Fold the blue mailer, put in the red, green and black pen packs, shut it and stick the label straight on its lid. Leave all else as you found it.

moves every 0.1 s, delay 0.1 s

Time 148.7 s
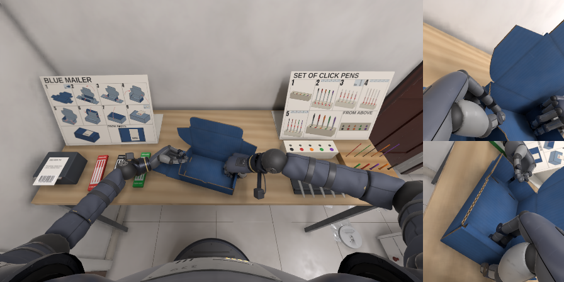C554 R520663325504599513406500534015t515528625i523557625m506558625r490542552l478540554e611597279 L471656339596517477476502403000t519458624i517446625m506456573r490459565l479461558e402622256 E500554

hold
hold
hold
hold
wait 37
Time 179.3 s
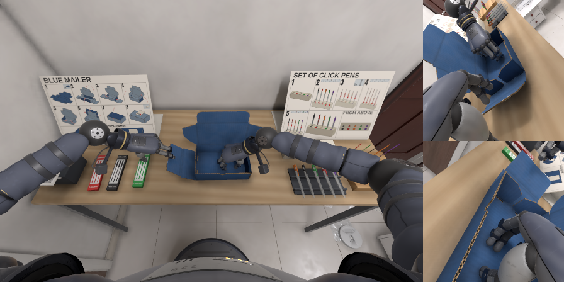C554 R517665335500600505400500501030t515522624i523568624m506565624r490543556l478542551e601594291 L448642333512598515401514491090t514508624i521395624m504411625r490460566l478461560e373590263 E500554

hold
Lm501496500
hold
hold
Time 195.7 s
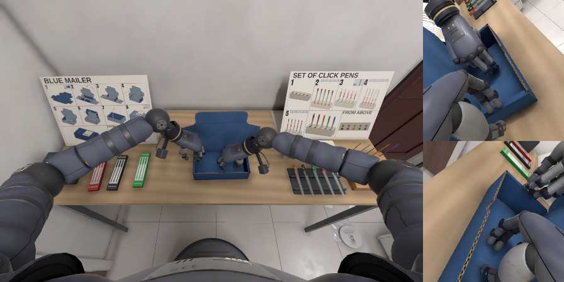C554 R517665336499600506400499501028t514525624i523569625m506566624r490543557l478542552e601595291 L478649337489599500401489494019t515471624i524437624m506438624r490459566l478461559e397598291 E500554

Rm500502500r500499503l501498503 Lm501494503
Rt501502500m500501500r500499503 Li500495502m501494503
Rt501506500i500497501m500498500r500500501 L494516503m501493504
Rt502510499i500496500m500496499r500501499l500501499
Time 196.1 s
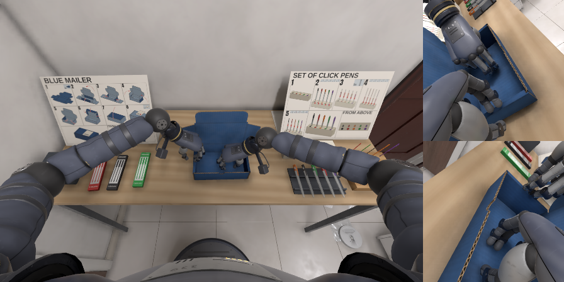C554 R517665336499600506400499501029t514524623i523569624m506568624r490541560l479540554e601595291 L478649337488599500401488494019t515471624i524437625m506437624r490459566l478461559e398598292 E500554

Rt502511498r500501497l500501498 Lt500501500i500494502m501492504
Rt502509499m500499500 L495507502t500505500i500489501m501487503
Rt501506499i500497500m500501500r500501497l500501498 L496493502499499502500t500502501i500490502m501488504
Rt501504500i500498500m500502501r500500499 L500481498501497497500t500508500i499485500m500482502
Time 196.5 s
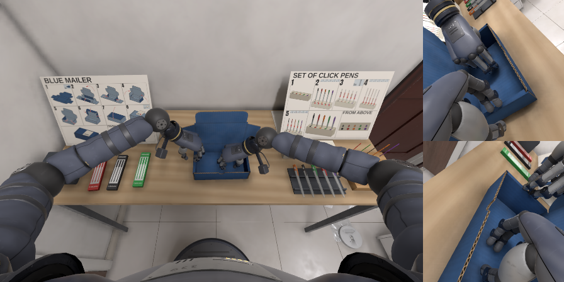C554 R517665336499600506400499501027t514525624i523569625m506565624r490542558l478541553e601595291 L478649337488599500401488494024t515472624i524434626m506434625r490459566l478461559e397597291 E500554

Rt501503500i500499500m500503501r500500501l500500501 L503473492505493492500t500515500i500487499m500483499
Rt501503500r500499503l501499502 L503475487508491489500t500522500i500483499m499483498
Rr500499503l501499503 L502479486508490488500t500526500i501480499m500482498
Rt501504500 L502481489508490487500t501522499i500479498m500481499
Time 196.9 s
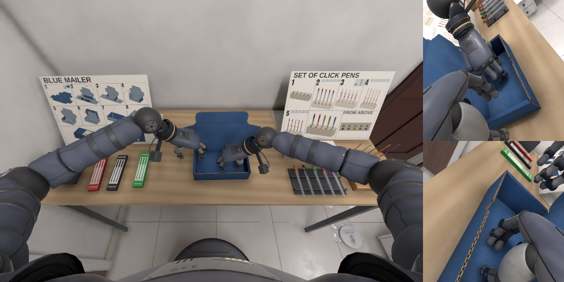C554 R517665336499600506400499501029t515524624i523568624m506568625r490542558l478541553e601594291 L479639333497600506401498485058t515487625i523415626m507413626r490459566l478461559e391596286 E500554

Rt501506500i500498501m500499500 L502483491508490487500t500517498
Rt501508499i500497500m500498499r500501498l500500498 L502485494508490487500
Rt501509499 L502486497508490487500i500498500
Rt501508499i500498500r500501497 L503488501508490487500
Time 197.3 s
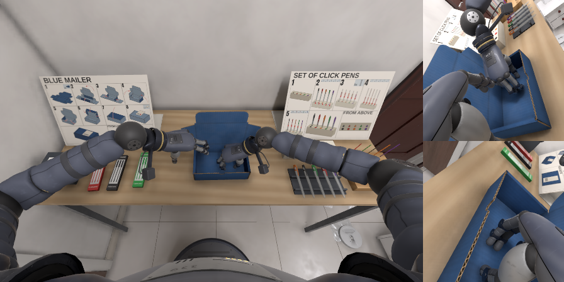C554 R517665335499600506400499501029t515524624i523568625m506567625r490541560l479540555e601594291 L480630328514597519406519472096t515511623i524395624m507394625r490459566l478461559e382596274 E500554

Rt501506499i500498500l500501499 L503490505508490488500
Rm500501500 L502491507508490488500
Rt501505500r500500501 L502492509509490487500
L502492510509490487500
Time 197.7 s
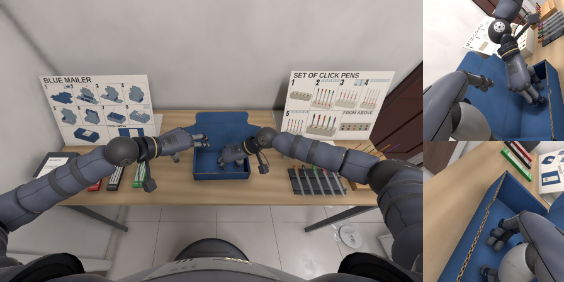C554 R517665335499600506400499501028t515524623i523568624m506566624r490542557l478541552e601594290 L481625329528590534417540462096t515512623i524394624m507394625r490459566l478461559e380600264 E500554

Rt501508499i500497500m500499500r499500500 L503493512508490487500
Rt501509499r499500499 L503494514508490487500
Rr500501498l500500499 L503495515509490488500
Rt501508499 L503495515509490488500
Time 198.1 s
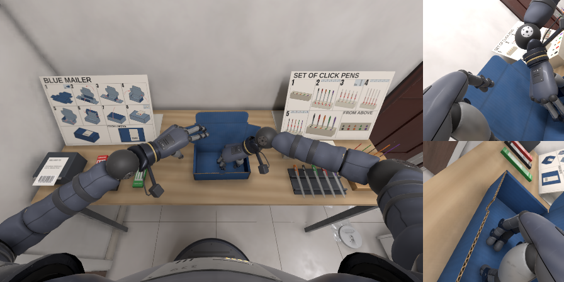C554 R517665336499600506400499501028t515524624i524568624m506566624r490542558l478541552e601594290 L483620333538578550433560457096t515512623i524394624m507394625r490459566l478461559e384609254 E500554

L503495516508490488500
Rt501507499i500498500 L503496517508489487500
Rt501506499m500501500 L503496517508489487500
Rr500499501l501500501 L504496517509490488500
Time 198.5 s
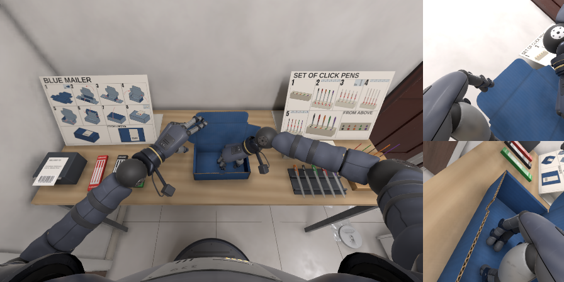C554 R517665336499600506400499501028t515524624i524568624m506566624r490543556l478541551e601594290 L484617339543563565452576457096t515512623i524394624m507394625r490459566l478461559e397621243 E500554

Rt501506500 L504495517509490488500
Rt501508499i500497500m500499500 L504496517508490487500
Rt501510499i499496500m500498500r499500499 L504496517508490487500
Rt501511499l500500499 L503498513506492491500
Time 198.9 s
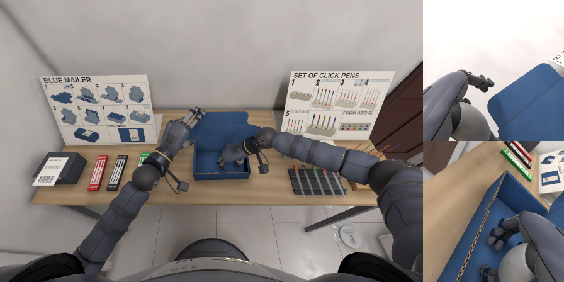C554 R517665336499600506400499501029t515524623i524568624m506567624r490542557l479541552e601594290 L485613346543546578473589462096t515512623i524394624m507394625r490459566l478461559e416630235 E500554

Rt501510499r500501499
Rt501509499r500501499
Rt501506499i500497500m500501500 L499502504
Rt501503500i500499500m500503501r500500501l500500501
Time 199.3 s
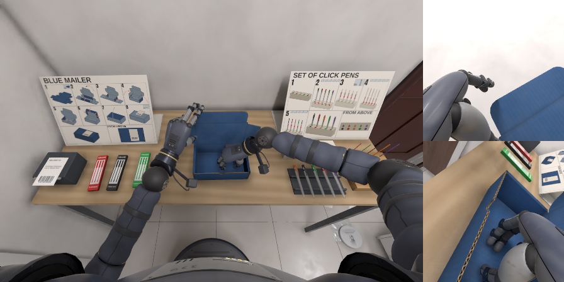C554 R517665336499600506400499501027t514525624i523569625m506565624r490543556l478541551e601594291 L486612348540538583483592466096t515512623i524394624m507394625r490459566l478461559e426633233 E500554

R504520498t501502500r500499502l501499502 L503504510499500500500
Rm500503501r500499503l501499503 L506508519498500501500
Rt501503500m500501500r500499503 L508511526497500501500
Rt501505500i500498501m500499500 L508512528496500502500
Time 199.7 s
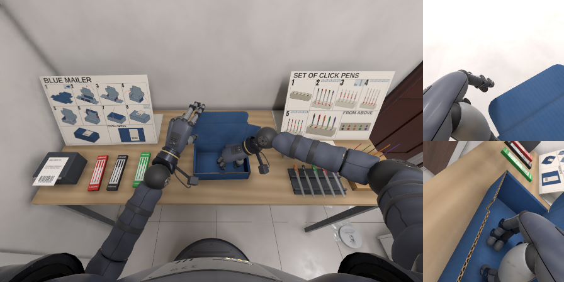C554 R517665336499600506400499501029t514524623i523569624m506568625r490542558l479541553e601594291 L487613352540539583483592465096t515512623i524394624m507394625r490459566l478461559e427633236 E500554

Rt501508499i500497500m500497499r500500499l500500499 L509511527496500502500
Rt501510499i500496500r500501497l500501498 L509511526496500501500t500499500i500501500m500501500
Rt501509499i500497500 L506510521497500501500t500495501i500505501m500505500
Rt501508499r500501498l500501498 L503508512497500502500t500494502i500505501
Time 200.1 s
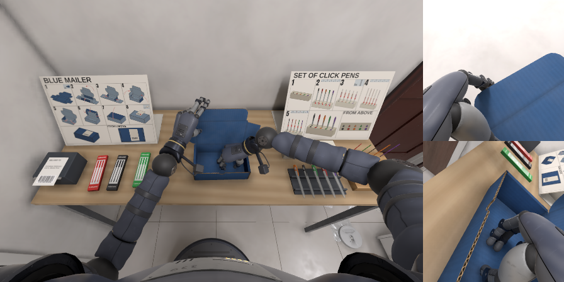C554 R517665335499600506400499501028t514524624i523568624m506566624r490542559l478541553e601594290 L490617362539544581481590460096t515512623i524395624m507394625r490459566l478461559e430633245 E500554

Rt501506499i500498500m500501500 L501506506497500501500m500505500
Rt501505499 L501506504497500501500t501492502i500503501m499500500r500500499
Rt501504500i500499501m500502501r500499501l501499501 L502507507500500500500t501486503i500507502m500503501r500500497l501500498
Rr500499502l501499502 L502509510503500498500t501477503i500513503m500507501
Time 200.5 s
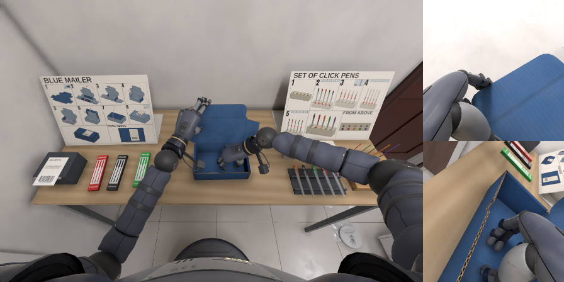C554 R517665336499600506400499501028t514524623i523568624m507566624r490543557l478542551e602594291 L491619364539548579479588457095t514508624i524397625m507399625r490459566l478461559e431633248 E500554

Rt501508499i500498500m500499500 L502511514504500498500t502469502i499518504m500512501r500500497l501500497
Rt501508499r500501500l500501500 L502514517504500499500r500500497
Rt501506500m500500499 L502517518503500499500t500472499i500519503m500508500l500500498
Rt501505500i500499500m500501500r500500499 L502521518503500499500t499479496i500519501m500506499r500500497l500500498
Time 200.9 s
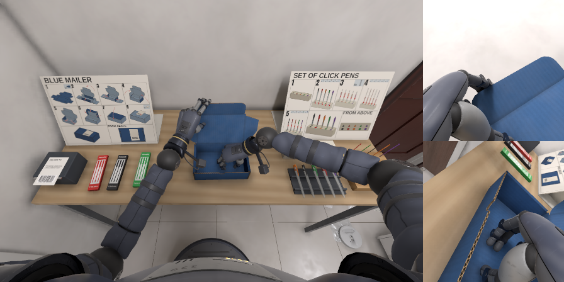C554 R517665336499600506400499501028t514524623i523568624m506566624r490542558l479541553e602595291 L492621368539543581482590461071t518489627i522399626m506409626r490460562l479461556e432633251 E500554

Rr500499500l500499500 L502523515503501499500t499479493i500530499m500515497r500500497l500499498
Rt501506499i500498500 L502525512503501499500t500481492i500533497m500519496l500499498
Rm500499500 L502527510503500499500t500492496i501527497m500513497r500499498l500499498
Rt501507499i500497500r499501499l501501499 L502525509504500499500t498519503i501501499m500498501r500500507l500501506
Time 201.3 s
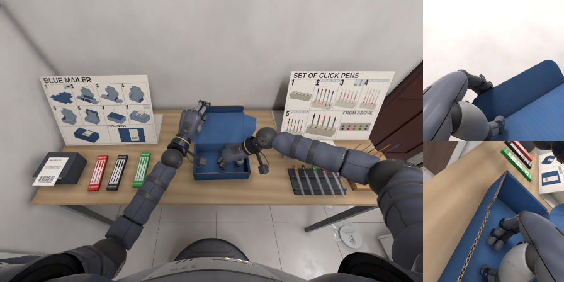C554 R517665336499600506400499501029t514524623i523569624m507567624r490542558l478541553e602594291 L492626373541538583484593466027t517462621i523417626m506424624r490460559l479460554e432632255 E500554

Rt501508499 L502523507504500499500t498522505i501502500m500497502r500501505l500501504
Rt501509499i500496500m500499499r500501498l500501499 L502522505504500499500i501502501
L501507501502500499500t500517502i501499501m500492501r500500502l500500502
L500486495499500500500t500522502i501494501m500490501
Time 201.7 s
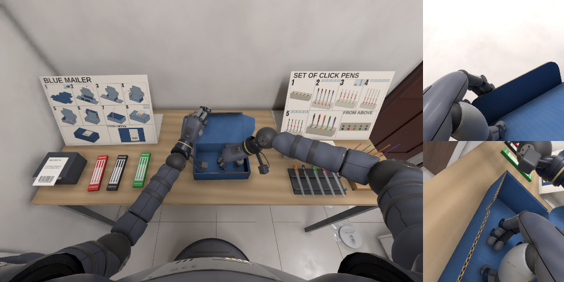C554 R517665336499600506400499501028t514524623i523569624m506566624r490543557l478542552e602594291 L493634375542531585487595472034t515472623i524422625m506426625r491460564l478461557e435632258 E500554

L499478492t500523501i500494500m500492500
L498485493501500500500t500529498i500488499m500489500
L499493496503500499500t499533496i499482499m500484500
Rt501508499i500497500m500500501 L500495498504500498500t499530494i499482498
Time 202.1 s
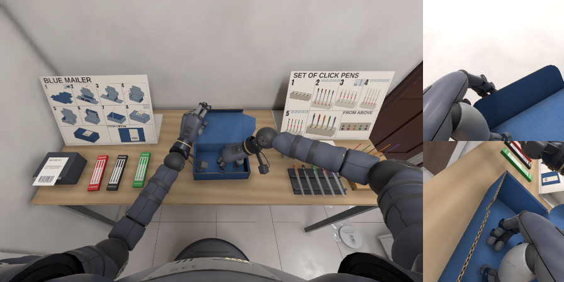C554 R517665336499600506400499501028t514524623i523569624m506565623r490543556l478542551e601594291 L493626372542531586487595472064t516493625i524414626m506415625r491460565l478461559e433632254 E500554

Rt501507499m500501501 L500495497504500498500t499520495i499490499m500491500
L500495497504500498500t499510496i500499500
Rt501506500 L497494491504500498500t499506497i500499501m500495500
Ri500498500 L492493481504500498500t499503498
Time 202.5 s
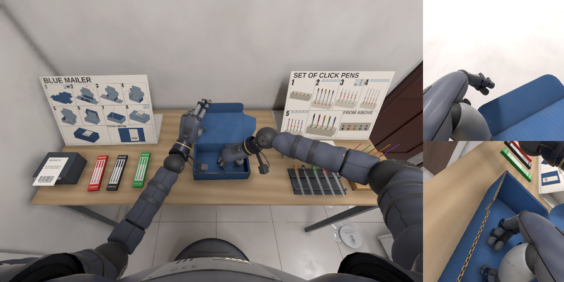C554 R517665335499600506400499501028t514524623i523569624m506566624r490543556l478542551e601594290 L493623369542525587489597478096t516520620i523397625m506400626r491460565l478461559e434633252 E500554

Rr500500501 L489493474503500498500t499498500
Rl501500501 L488492472503500498500t500490504
Rt501505500m500501500 L491494480502500499500t500488505
Rr500499501l501499501 Lt500490505
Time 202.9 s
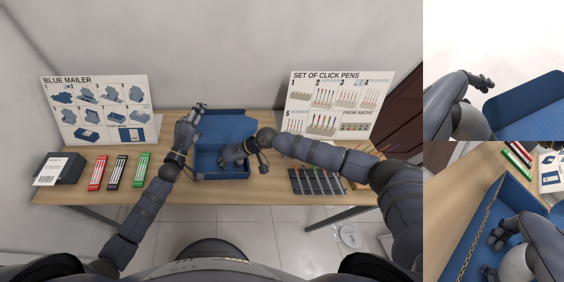C554 R517665336499600506400499501028t514525624i523569624m506566624r490543557l478542552e602594290 L488619358543519588492598483096t515521619i523396625m506396626r491460565l478461559e430633242 E500554

Rt501504500 Lt500494503
Rr500499501l500499501
hold
Rt501505499 L500502503500500500500
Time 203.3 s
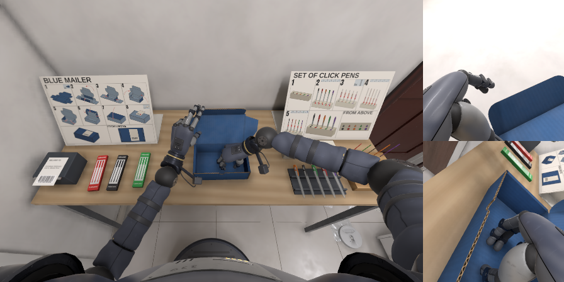C554 R517665335499600506400499501028t515524624i523569624m507567624r490542558l479540553e601594290 L487618355543518589492598484096t515510624i523396625m506396626r491460565l478461559e429633240 E500554

Le489498505
Le481497510
Rt501508499i500497500m500499499r499501499l500501499 L500502503e479496511
Rt501511499i500495500m500497499r499501498 Le481495511
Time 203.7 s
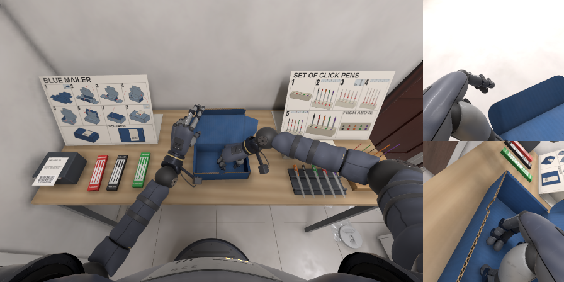C554 R517665335499600506400499501029t514524623i523569624m507567624r490542558l478540553e601594290 L487618355543518589492598484096t515510624i523396625m506396626r491460565l478461559e425632242 E500554

Rt501512499l500501498 Le481493512
Le480492514
Rr500501499 Le479492516
Rt501508499i500496500m500501501 Le479491517
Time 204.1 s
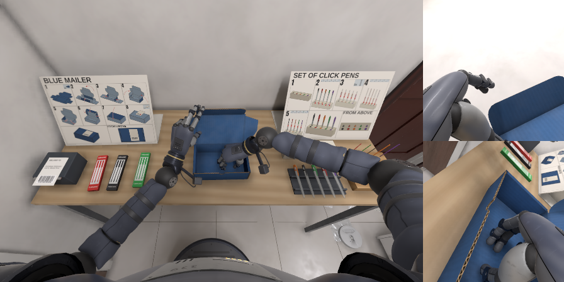C554 R517665336499600506400499501027t515525624i523569625m506564623r490542557l478541551e601594290 L487618355543518589492598484096t515510624i523396625m506396626r491460565l478461559e417630247 E500554

Rt501505499i500497500m500503501 Le479489519
R503512498t501503500i500499500m500503501r500499501l501500501e500500499 L496503502498498499500t500492501i500509501m500506500e483491510
R502491500t501502500m500503501r500499503l501499502e505491502 L484507498493493498500t500487501i500514501m500511500e494500486
R501468502499501500500t501501500r500498504l501499503e509484504 L475509493489489496500i500512500m500511500e506507465
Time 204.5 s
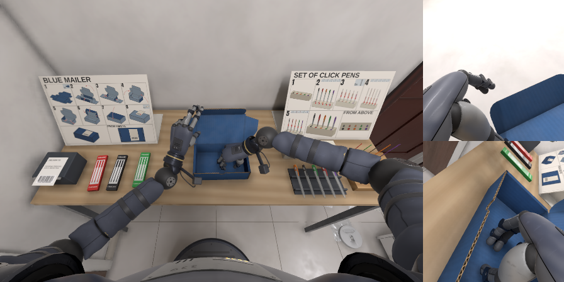C554 R517665335500600505400500501027t515526624i523569625m507567624r490543557l478541551e602594290 L486618355541519589494598482092t515507624i523401626m506399626r491460565l478461559e408626253 E500554

R498448504t500497501i500502501m500503501r500498509l501498508 L472508489487487495500t500492500i500503500m500510500e514509457
R503447501501504500500i500502501 L471508488487486495500i500503500m500505500
R513458499501509501500 L471509490488486496500t500499498m500503500
R523472499500514503500l500500501 L471510491488486496500t500499500i500506499m500505499
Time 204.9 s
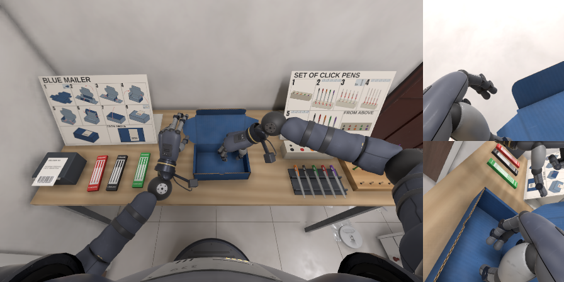C554 R518645336499600506400499506031t515524625i523570626m507570625r490540566l479539559e606586291 L473623351526534590506593463071t515496625i523410626m506411626r491460565l478461559e413629236 E500554

R530485497500517503500 L471510491487486496500t500499500i500499500m500501500e531504464
R532493495501519503500 L471509491487486496500t500493500i500501500m500503500e522501473
R531496494501519503500 L470508491488486496500t500499500i500498500m500498500e513499482
R530496495500518503500 L470510491488486495500
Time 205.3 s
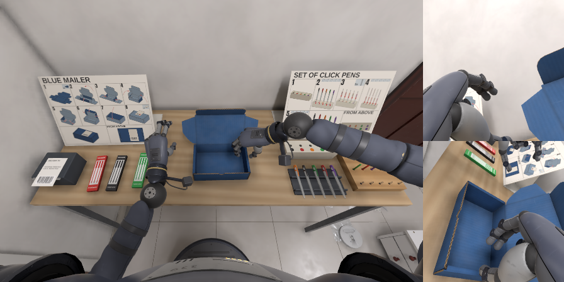C554 R530639334497600507405494531032t515523625i523570626m507570625r490540566l479539560e617580281 L459627347511549586520584449065t515492625i523412626m506414625r491460565l478461559e424631221 E500554

R530496496501518503500 L470510492487486495500t500503500
R531497495501519503500 L470510493487487496500
R532496494501519503500 L470509492487487496500
R531496494501518503500 L470509492487486496500
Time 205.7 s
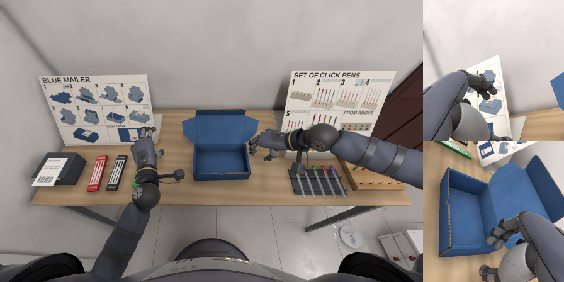C554 R543637332494599509417490555032t515523625i523570626m507570625r490540566l479539560e627575268 L446632343499564577536572440068t515494625i523412625m506412625r491460565l478461559e425630217 E500554

R531496495501518503500 L470510492487486496500
R531496495500518503500 L471510492487486495500
R531496495500518503500 L470509492487486495500e497502508
R531497495501519503500 L470509493487487496500e497502511
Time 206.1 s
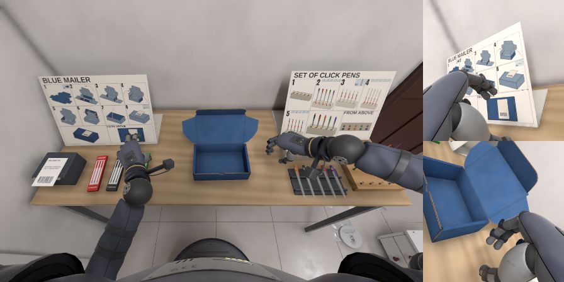C554 R557635329492599512436486575032t515523625i523570626m507570625r490540566l479539560e633569255 L433636339490578561553556437068t515494625i523411625m506412625r491460565l478461559e425630218 E500554

R531496495501519503500 L469509493487487496500e494501513
R526496496501516503500 L469509493487486496500e495501514
R514498498 L469509493487486496500e499502516
L469510493487486496500e502504516
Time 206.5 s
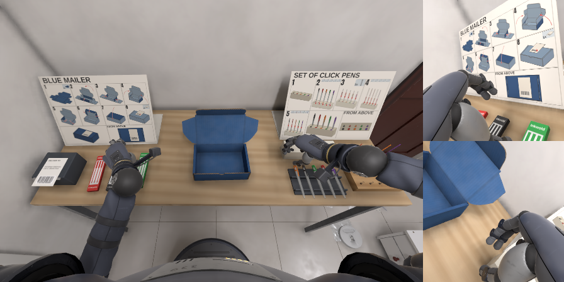C554 R569633328492598516456482588032t515523625i523570626m507570625r490540566l479539560e636561246 L420640335485589543569541440068t515494625i523411625m506412625r491460565l478461559e423631223 E500554

L469510493487486495500e502503518
L469510493487487495500e501502519
L469510493487487496500
L468510493487486496500
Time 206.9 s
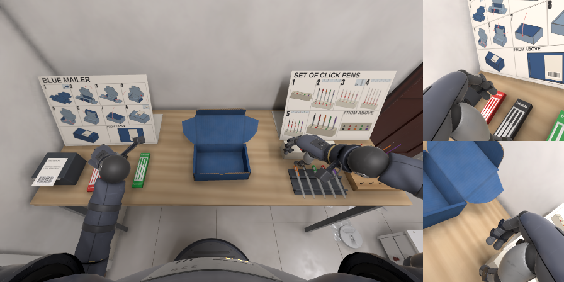C554 R569633328492598516457482588032t515523625i523570626m507570625r490540566l479539560e636560245 L407645331485596522582525448068t515494625i523411625m506412625r491460565l478461559e423632230 E500554

L468509493487486496500
L468510493487487496500e503501524
L468510493487487496500e503500525
L469510493487486495500e497497525
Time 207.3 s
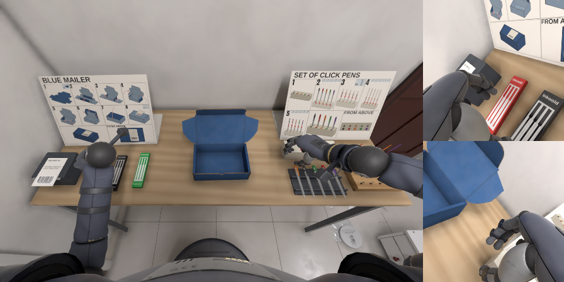C554 R569633328492598515456482588032t515523625i523570626m507570625r490540566l479539560e636560245 L393649327489599501592510463068t515494625i523411625m506412625r491460565l478461559e423632240 E500554

L468509493487486496500e498496527
L472509494489489497500e504498524
L486505496494494498500e505499514
L496501499
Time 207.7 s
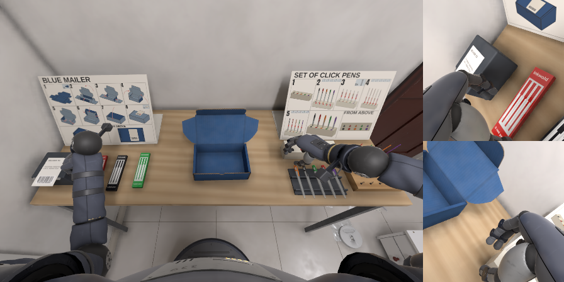C554 R569633328492598515456482588032t515523625i523570626m507570625r490540566l479539560e636560245 L382653324497598483598499479068t515494625i523411625m506412625r491460565l478461559e424631250 E500554

hold
hold
hold
hold
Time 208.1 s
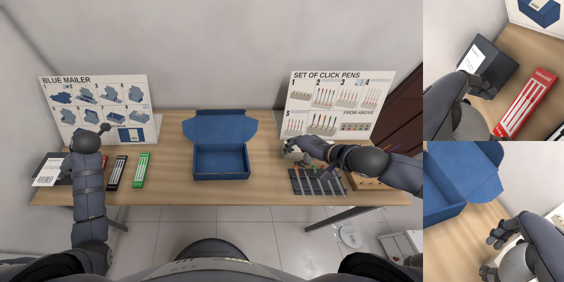C554 R569633328492598516456482588032t515523625i523570626m507570625r490540566l479539560e636560245 L381653324497598483598500479068t515494625i523411625m506412625r491460565l478461559e424631252 E500554

L499499499
L499498497
hold
hold
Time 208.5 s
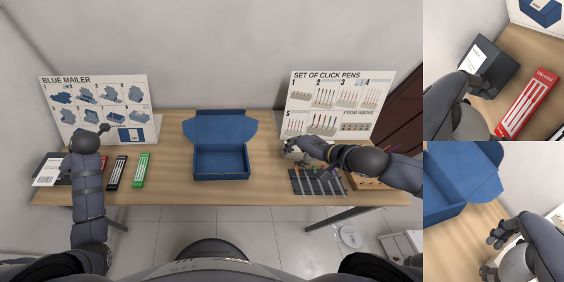C554 R569633328492598515456482588032t515523625i523570626m507570625r490540566l479539560e636560245 L381653323497598483598500479068t515494625i523411625m506412625r491460565l478461559e424631251 E500554

hold
L500515499t500496500i500505500m500504500
L500528497t500495500i500503500m500503500
L500531496t500498500i500503500m500503500
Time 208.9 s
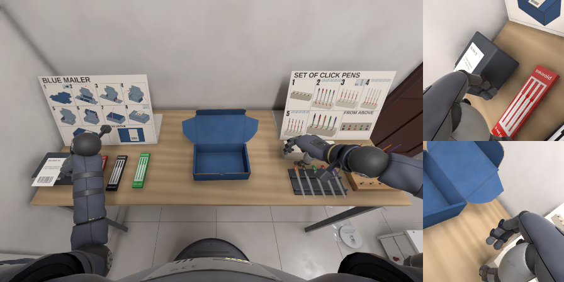C554 R569633328492598515456482588032t515523625i523570626m507570625r490540566l479539560e636560245 L381657323497598482598500479064t515493625i523414625m506413625r491460565l478461559e424631250 E500554

L500524498t500495500i500503500m500503500
L500514500t500488499i500507500m500507499r499499498l501500498
Lt500497500i500502500m500502500r499500500l501500500
Lt500504500i501499500m500498500r500500501l500500501
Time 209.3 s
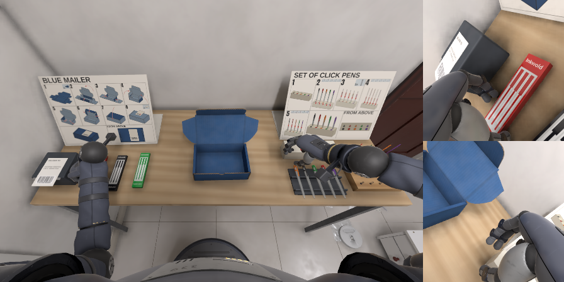C554 R569633328492598516456482588032t515523625i523570626m507570625r490540566l479539560e636560245 L381665322496598483598500479051t515484624i523417625m506419625r490460565l479461558e426632248 E500554

Lt500498500i501504500m500503501
Lt500489500i501512500m500512500r500500501
Lt500489500m500512500
Lt500489500i500512500m500512500
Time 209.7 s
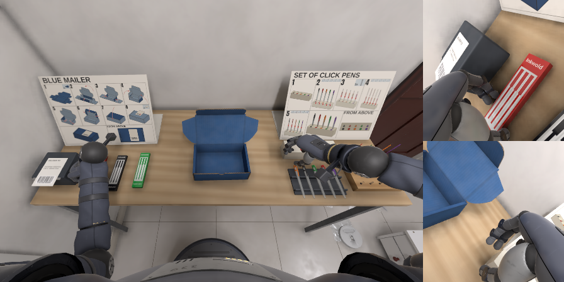C554 R569633328492598516456482588032t515523625i523570626m507570625r490540566l479539560e636560245 L381665322496598483598500479042t515480625i524422626m506425625r490460566l478461560e426632248 E500554

Lt500498499i499502500m500500499
Lt501488497i499505499m500503498r500500498l501500498
Lt502479494i499509498m500506497r500500497
Lt502478494i499511498m499509497l501500497
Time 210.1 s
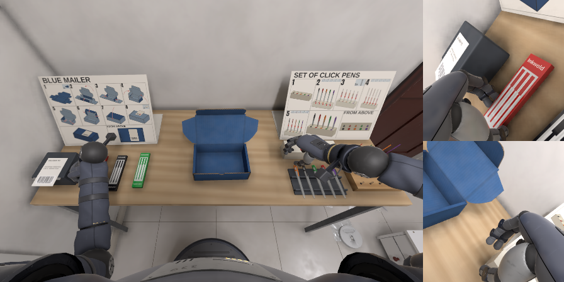C554 R569633328492598516456482588032t515523625i523570626m507570625r490540566l479539560e636560245 L381665322496598483598500479038t515478624i524423626m506428625r490460565l479461559e426632248 E500554

Lt502478495i499513498m499511497r500500497l501500497
Lt502479495i499514498m499512497r500500497
Lr500500497l500500498
Lm500511497r500500497l500500498
hold
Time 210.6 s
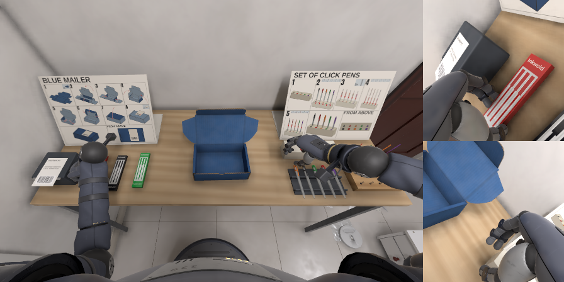C554 R569633328492598516456482588032t515523625i523570626m507570625r490540566l479539560e636560245 L381665322496599483598500479036t515477624i524424626m506428625r490460560l479461555e426632248 E500554

L501500499t502479494r500499497l500499498
L502487499
L506473500500502500500t502482495i499511498m500509497l500499498
L520466503500508500500t502485496i499508498m500507498r500499498
L535469504500514500500l500499499
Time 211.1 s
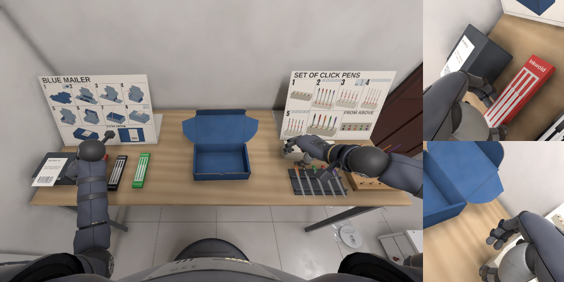C554 R569633328492598515456482588032t515523625i523570626m507570625r490540566l479539560e636560245 L382660322496598483598500478036t515477624i524425626m506428625r490459558l478460553e426632248 E500554

L546474504500517500500t502482496i499509498m499508498r500499499l500499499
L550478504499518500500t503480495i499510498m499509497r499498499
L551482505499519499500t503478494i499512498m499510497
L550484505500519499500m500510497
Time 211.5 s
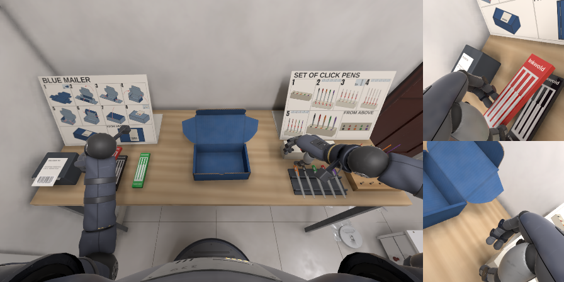C554 R569633328492598515456482588032t515523625i523570626m507570625r490540566l479539560e636560245 L399648324492598484590501456036t515478624i524425625m506429625r490458556l478459551e429633247 E500554

L551487505500519499500
L551489505500519499500
L551492505500519500500
L551495505500519500500
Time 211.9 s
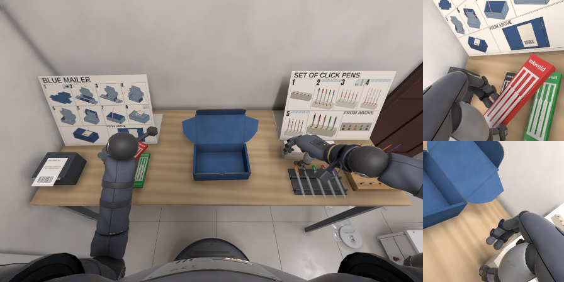C554 R569633328492598515456482588032t515523625i523570626m507570625r490540566l479539560e636560245 L421642326488598487574500433036t515477624i524425625m506429625r490457556l478458551e433633246 E500554

L551497505500519499500
L550499505500519499500
L550501504500519499500t503481496i499510499m499508498
L551502504500519499500t502484496i499509498m499507498
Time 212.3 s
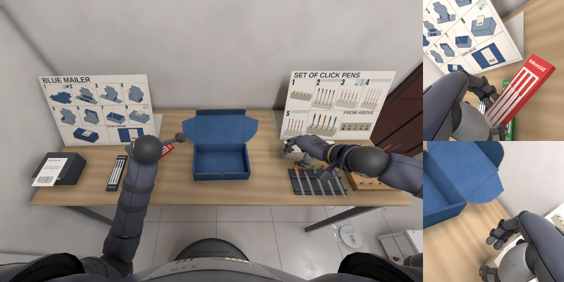C554 R569633328492598515456482588032t515523625i523570626m507570625r490540566l479539560e636560245 L443640328485598491552500415036t515477624i524425625m506429625r490457556l478458551e438634247 E500554

L551502504500519499500t502481495i499510498m500508497
L550503505500519499500t502484496i499509498m500507498
L550504505500519500500t502481495i499510498m500508497
L550503505500519500500t502483496i499509498m500507498
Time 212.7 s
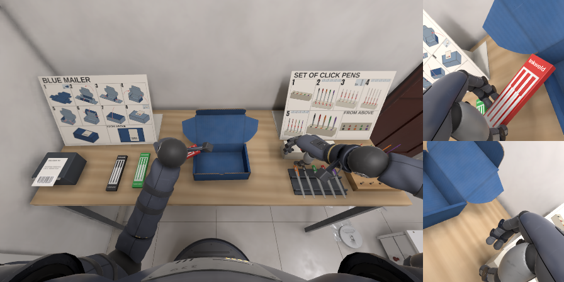C554 R569633328492598516456482588032t515523625i523570626m507570625r490540566l479539560e636560245 L464641330483598495526500404036t515478624i524425625m506429625r490457556l478458551e443633249 E500554

L551503504500519499500t502485497i499508499e504497516
L550503504500519499500t502482496i499509499m499508498e499496522
L549503505500519499500t503480495i499510498m499509498e502495521
L546503505500518499500t503477494i499512498m499510497e501493524
